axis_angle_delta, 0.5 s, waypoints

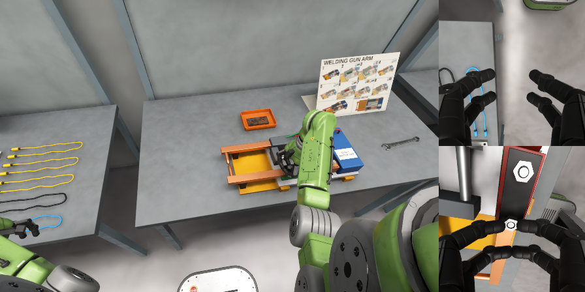R 461 -330 107, -4 16 -99, -97 -24 0, 12, tips 19 -15 130, 18 14 131, -18 6 127, -18 -7 127. L 303 532 165, 0 0 -100, -100 -1 0, 45, tips 19 31 146, 18 -31 146, -18 -31 147, -18 31 146. Base. Head -9 54. Camera 104 -10 826, 58 -9 -81, -15 -99 0

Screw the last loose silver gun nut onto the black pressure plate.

right position: 1.9 -0.7 -0.2; rotation: 0.00 0.00 -1.00 68.4; gripper: 0.0; thumb: 0.0 0.5 -0.3; index: 0.0 -0.9 -0.5; middle: 0.0 -0.2 -0.1; ring: 0.0 0.1 -0.1
left position: 0.0 0.0 0.0; gripper: 4.6; index: 0.0 -0.1 0.0; middle: 0.0 -0.1 0.0; ring: 0.0 0.0 0.0
base: 0.0 0.0 0.0
